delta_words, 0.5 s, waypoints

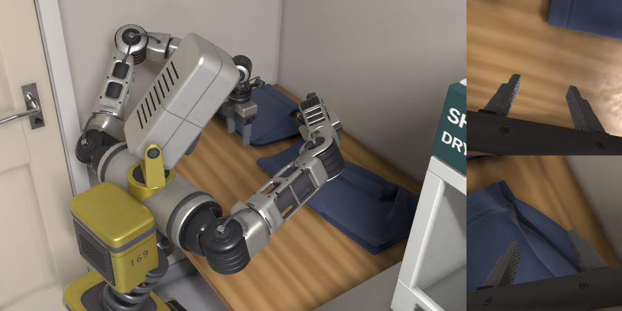R 290 981 1393, 33 83 45, 87 -45 19, 66. L 26 929 1354, 0 100 0, 55 0 -83, 65. Base. Camera 1900, 1 60 80, 100 -1 0

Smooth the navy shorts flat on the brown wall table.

R right 11 down 6 near 29 tipaway 2 cw 18 tipleft 9 open 27 L right 0 B500500500
